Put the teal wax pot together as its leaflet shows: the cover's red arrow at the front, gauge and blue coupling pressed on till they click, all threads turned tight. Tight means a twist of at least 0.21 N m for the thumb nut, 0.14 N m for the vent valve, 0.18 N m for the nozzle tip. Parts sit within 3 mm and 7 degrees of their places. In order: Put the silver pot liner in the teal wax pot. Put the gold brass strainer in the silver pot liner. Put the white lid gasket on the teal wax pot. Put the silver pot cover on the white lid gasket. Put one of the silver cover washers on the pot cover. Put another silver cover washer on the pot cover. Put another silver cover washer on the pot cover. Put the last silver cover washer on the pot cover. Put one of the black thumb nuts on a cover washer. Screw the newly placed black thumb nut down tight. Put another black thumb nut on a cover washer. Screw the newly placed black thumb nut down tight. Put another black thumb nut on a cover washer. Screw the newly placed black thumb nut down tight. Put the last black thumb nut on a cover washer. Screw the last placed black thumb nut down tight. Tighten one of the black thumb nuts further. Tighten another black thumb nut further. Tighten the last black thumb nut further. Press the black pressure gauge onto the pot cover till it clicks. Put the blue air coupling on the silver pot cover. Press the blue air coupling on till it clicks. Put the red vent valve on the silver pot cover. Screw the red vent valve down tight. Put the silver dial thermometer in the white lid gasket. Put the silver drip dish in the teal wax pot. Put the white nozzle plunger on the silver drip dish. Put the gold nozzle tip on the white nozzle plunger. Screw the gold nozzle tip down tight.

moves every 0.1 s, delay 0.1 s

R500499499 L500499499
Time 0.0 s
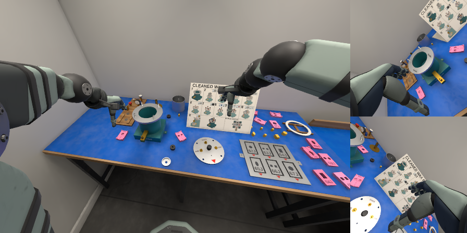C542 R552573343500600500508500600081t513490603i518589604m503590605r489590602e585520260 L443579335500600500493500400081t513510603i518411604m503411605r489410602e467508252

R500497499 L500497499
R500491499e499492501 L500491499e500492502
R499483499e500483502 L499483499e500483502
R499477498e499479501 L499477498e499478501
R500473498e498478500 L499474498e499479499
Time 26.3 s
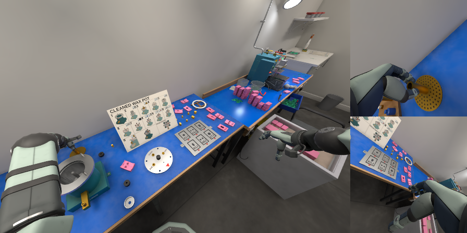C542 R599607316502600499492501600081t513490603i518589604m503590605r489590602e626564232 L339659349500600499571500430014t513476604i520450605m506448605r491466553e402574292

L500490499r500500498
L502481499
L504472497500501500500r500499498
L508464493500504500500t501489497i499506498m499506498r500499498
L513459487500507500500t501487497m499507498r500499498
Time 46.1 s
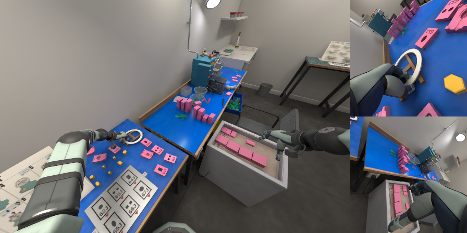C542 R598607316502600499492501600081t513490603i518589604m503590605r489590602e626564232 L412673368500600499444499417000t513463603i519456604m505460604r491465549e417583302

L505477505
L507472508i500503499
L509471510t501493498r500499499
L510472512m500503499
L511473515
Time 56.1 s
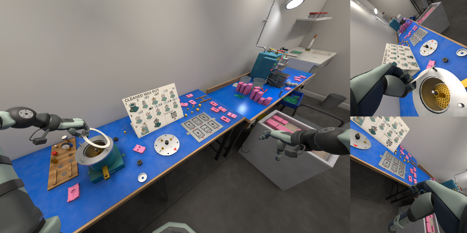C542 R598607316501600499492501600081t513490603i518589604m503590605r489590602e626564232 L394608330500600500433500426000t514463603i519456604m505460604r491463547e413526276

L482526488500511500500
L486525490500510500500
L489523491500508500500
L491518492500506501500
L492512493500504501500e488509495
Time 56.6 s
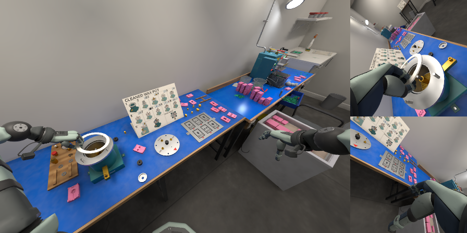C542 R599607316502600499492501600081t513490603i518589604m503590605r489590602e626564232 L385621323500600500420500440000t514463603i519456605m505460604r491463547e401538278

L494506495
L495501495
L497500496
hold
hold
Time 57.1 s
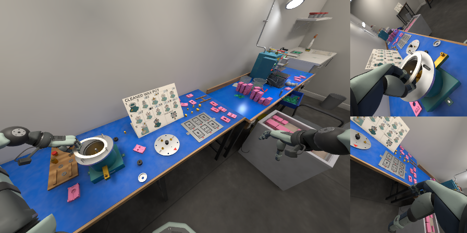C542 R599607316502600499492501600081t513490603i518589604m503590605r489590602e626564232 L381625321500600499418499443000t514463603i519456605m505460604r491463547e398541276

hold
hold
hold
L501498499
hold
L501499499
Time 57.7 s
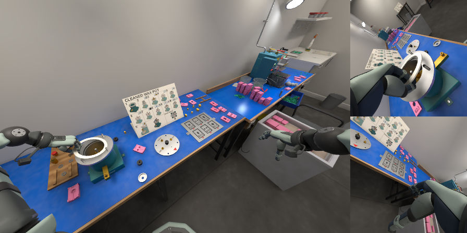C542 R599607316502600499492501600081t513490603i518589604m503590605r489590602e626564232 L381625321500600499418499443000t514463603i519456605m505460604r491463547e398541276

hold
hold
L501499501
L501498503500501499500t500497499i500502499m500500499r500501502
L502500502t499503500i500498500m500495500r500502505
L503503501t499507502i500495501m500491501r500501506
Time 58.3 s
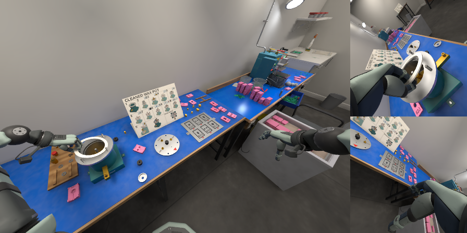C542 R599607316502600499492501600081t513490603i518589604m503590605r489590602e626564232 L382625322500600499418500443000t514463603i520456605m505459604r491464548e397541276

L502506500t499507502r500502506
L500508499r500501504
L500508498r500501503
L500507498t500501500
L500504499
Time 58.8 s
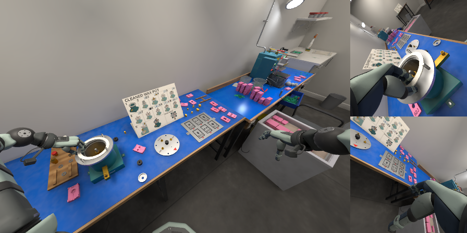C542 R599607316502600499492501600081t513490603i518589604m503590605r489590602e626564232 L382629322501600499417500444007t512470605i520451605m505451605r491466555e397543277

L500501499
hold
hold
L499500500
L498500501
hold
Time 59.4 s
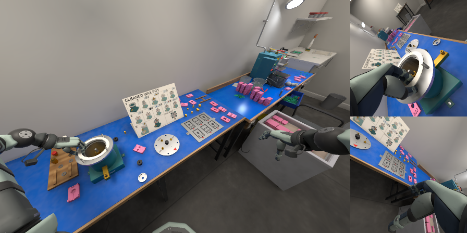C542 R599607316502600499492501600081t513490603i518589604m503590605r489590602e626564232 L382630323500600499417500444007t513470605i520451606m505451605r491466555e396544277

hold
hold
L500499500t500504500i500497500m500497500
Lt500508499i500494500m500494500
Lt500511499i500491500m500491500
Lt500507500
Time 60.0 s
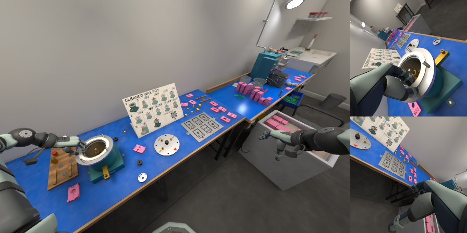C542 R599607316502600499492501600081t513490603i518589604m503590605r489590602e626564232 L382630323500600499417500444015t513475604i520447605m505447605r491466555e396545277

hold
hold
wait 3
L500496499t500501500i500499500m500499500
L501491499t500504500i500495500m500495500
L507486501500498500500t500508500i500492500m500492500
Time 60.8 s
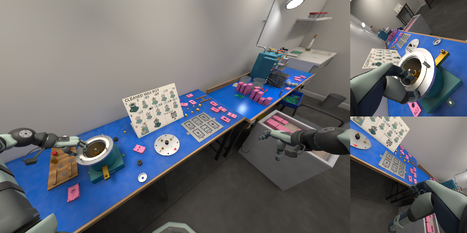C542 R599607316502600499492501600081t513490603i518589604m503590605r489590602e626564232 L382629323501600499417500444026t513480605i520441606m505441605r491466555e396544277

L515484504500496500500t500508500i500492500m500492500
L527486509500493501500
L537489513500490501500
L543491515500488500500
L545492516500487500500
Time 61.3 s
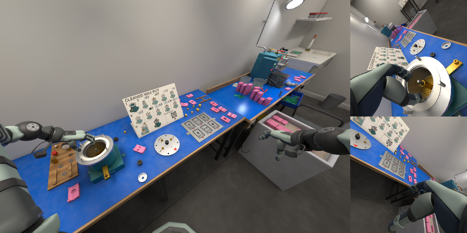C542 R599607316502600499492501600081t513490603i518589604m503590605r489590602e626564232 L393622328500600499424499435043t513488605i520433606m505433605r491466555e407534280

L546494516500487500500
L546496516500487500500
L545502516500487500500
L544509516500488500500
L542516515501488500500
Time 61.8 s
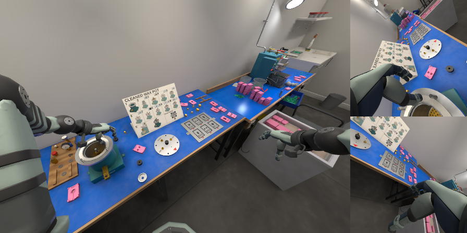C542 R598607316502600499492501600081t513490603i518589604m503590605r489590602e626564232 L418620337500600499443499418044t513489605i520432606m505432605r491466555e429525284

L541520515501488500500
L540522514500489500500
L540522514500489500500
L540522515501488500500
L540523515501488500500
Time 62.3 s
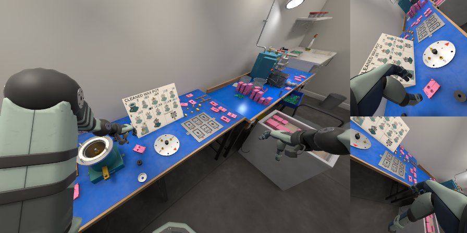C542 R598607316502600499492501600081t513490603i518589604m503590605r489590602e626564232 L441631346500600499463499407044t513489605i520432606m505432605r491466555e447528290

L540523514500488500500
L540522515500488500500
L540522515501488499500e519518507
L540522515501488499500e504517510
L539521515501488500500e503522512
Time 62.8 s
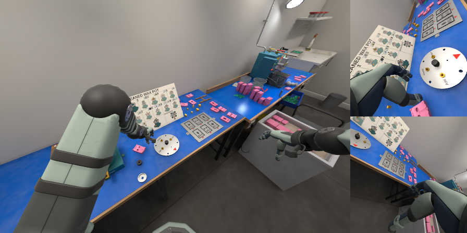C542 R598607316501600499492501600081t513490603i518589604m503590605r489590602e625564232 L463644356500600499485499401044t513489605i520432606m505432605r491466555e464538295

L537521514501488500500e509527512
L534522513500489500500e510531512
L528521510500492501500e507531511
L517517506501495500500e503525509
L507511503501497500500e501517506
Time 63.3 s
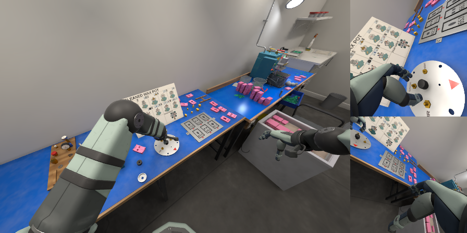C542 R598607316501600499492501600081t513490603i518589604m503590605r489590602e625564232 L483657363500600499505499400044t513489605i520432606m505432605r491466555e468552301

L501505500
hold
L499499499500500500500
hold
hold
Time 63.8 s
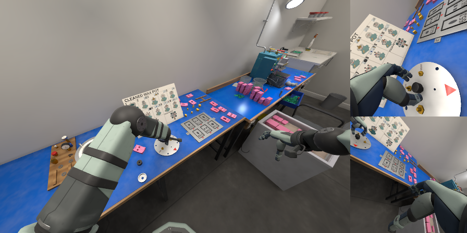C542 R598607316502600499492501600081t513490603i518589604m503590605r489590602e626564232 L486661364500600500508500400044t513489605i520432606m505432605r491466555e468556302

hold
hold
L498499499
L497499499
hold
hold
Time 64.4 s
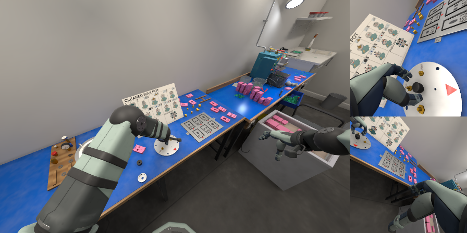C542 R598607316501600499492501600081t513490603i518589604m503590605r489590602e626564232 L485661364500600500508500400044t513489605i520432606m505432605r491466555e468556302

hold
L498503500
L497507501
L497511501
L497513500
L498512500
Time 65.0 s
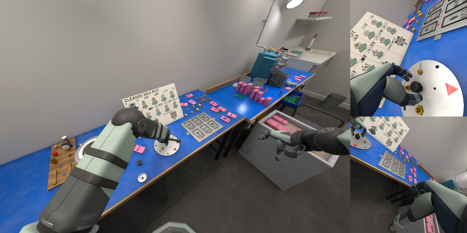C542 R598607316501600499492501600081t513490603i518589604m503590605r489590602e626564232 L484665365500600500508500400044t513489605i520432606m505432605r491466555e468559303

L499507499
L499503499
L499500499
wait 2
Lt500498500i500502500m500502500
Lt500494500i500505500m500505500
Lm500505500
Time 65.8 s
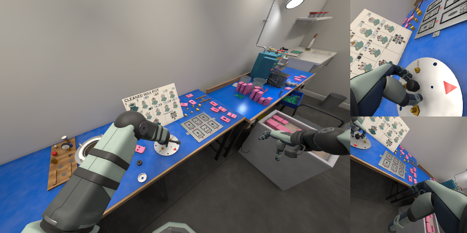C542 R598607316501600499492501600081t513490603i518589604m503590605r489590602e626564232 L484668365500600500508500400043t513489605i520433606m505432605r491466555e468562304

Lt500495500i500505500m500505500
Lt500496500i500506500m500505500
Lt500496500i500506500m500505500
Lt500496500i500506500m500506500
Lt500496500i500506500m500506500
